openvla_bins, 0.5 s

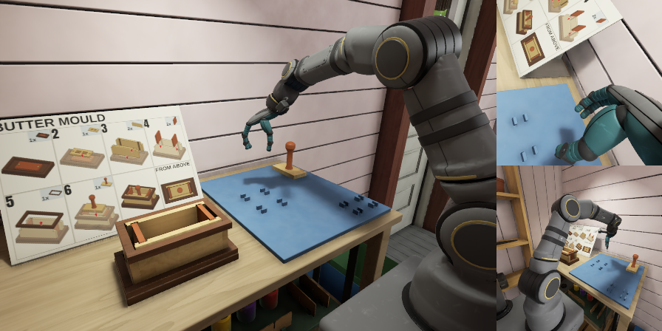R 28 -54 776, 3 94 33, -88 -13 45, 52, tips 13 7 104, 18 72 105, 4 71 105. Base. Camera 382, 0 -94 -35

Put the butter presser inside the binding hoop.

185 101 200 130 184 154 166 128 128 128 128 128 128 128 128 128 128 128 128
